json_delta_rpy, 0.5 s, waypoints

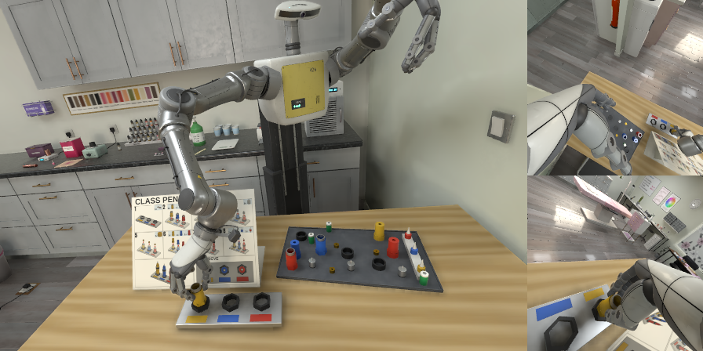R 554 -685 73, -2 -1 -100, 9 -100 1, 21, tips 15 29 134, 26 66 135, 7 68 135, -11 47 60. L 693 -204 585, -42 -54 -73, -79 -17 59, 104, tips 9 10 133, 25 -112 135, 6 -113 135, -11 -113 131. Base. Camera 1109 -708 593, -83 38 -40, 46 88 -12

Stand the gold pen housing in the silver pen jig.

{"right": {"position": {"x": 0.6, "y": 0.1, "z": -6.1}, "rotation": {"roll": 0.0, "pitch": 0.0, "yaw": 0.1}, "grip": 0.07, "thumb": {"thumb_x": 1.2, "thumb_y": 16.0, "thumb_z": -4.5}, "index": {"index_x": -1.6, "index_y": -8.3, "index_z": -2.7}, "middle": {"middle_x": -0.5, "middle_y": -7.4, "middle_z": -2.9}, "ring": {"ring_x": 0.0, "ring_y": -0.5, "ring_z": 0.2}}, "left": {"position": {"x": -0.2, "y": -0.2, "z": -0.3}, "rotation": {"roll": -0.1, "pitch": -0.1, "yaw": -0.1}}, "base": {"forward": 0.1, "left": 0.0, "turn_left": 0.0}}
